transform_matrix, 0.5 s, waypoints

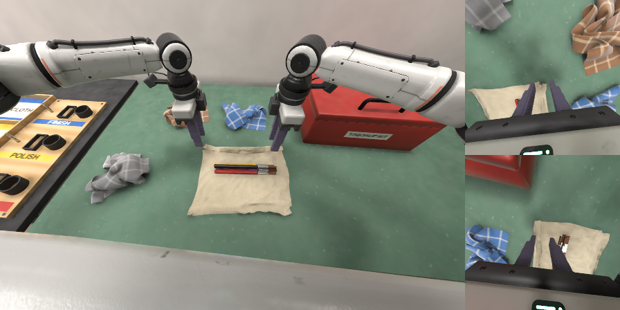R 495 -93 862, 0 3 -100, -100 -7 0, 36. L 495 153 857, 0 -5 -100, 100 5 -1, 38. Base. Head 6 54. Camera 142 7 1267, 58 6 -81, 10 -99 0
right matrix: 0.066 -0.998 0.000 0.495 -0.997 -0.066 0.030 -0.093 -0.030 -0.002 -1.000 0.862; gripper: 0.036
left matrix: -0.054 0.999 -0.003 0.495 0.997 0.054 -0.048 0.153 -0.048 -0.006 -0.999 0.857; gripper: 0.038
base: 0.000 0.000 0.000
head: 0.101 0.949

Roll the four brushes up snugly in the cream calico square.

right matrix: 0.068 -0.998 -0.002 0.522 -0.997 -0.068 0.035 -0.123 -0.036 0.000 -0.999 0.842
left matrix: -0.069 0.998 -0.004 0.499 0.997 0.069 -0.041 0.135 -0.040 -0.006 -0.999 0.839
